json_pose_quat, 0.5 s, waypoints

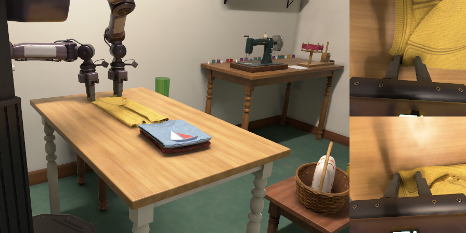R 523 -2 796, -5 -3 -100, -42 -90 5, 32. L 401 55 796, 2 -7 -100, -43 -90 5, 29. Base. Camera -702 -964 1211, 84 44 -32, 48 -88 5
{"right": {"position": [0.523, -0.002, 0.796], "rotation": [0.019, 0.976, -0.217, -0.021], "gripper": 0.032}, "left": {"position": [0.401, 0.055, 0.796], "rotation": [0.032, 0.975, -0.221, 0.019], "gripper": 0.029}, "base": [0.000, 0.000, 0.000]}

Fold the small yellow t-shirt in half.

{"right": {"position": [0.521, -0.008, 0.794], "rotation": [0.017, 0.975, -0.220, -0.021], "gripper": 0.016}, "left": {"position": [0.398, 0.050, 0.794], "rotation": [0.031, 0.975, -0.220, 0.018], "gripper": 0.017}, "base": [0.000, 0.000, -0.001]}
